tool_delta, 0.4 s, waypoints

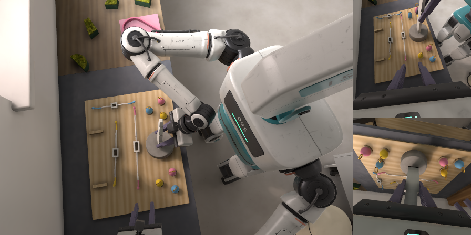R -64 926 170, -57 81 -12, 16 -4 -99, 43. L -111 907 -78, -4 86 51, 100 0 9, 44. Base. Camera 1915, 0 96 27, 100 0 0

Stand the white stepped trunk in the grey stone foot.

R504498506500503499490 L567484577500500500499 B500500500
